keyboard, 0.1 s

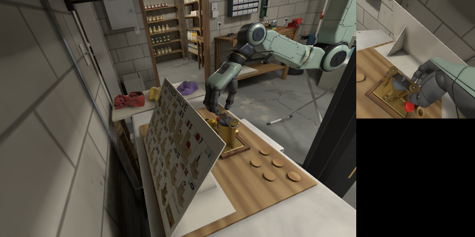R 123 319 527, -2 100 -1, -91 -3 -41, 33, tips 19 30 149, 31 82 150, 8 83 150, -13 48 80. Base. Camera 476, -7 55 83, 99 13 0

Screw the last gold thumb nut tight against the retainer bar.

> q7
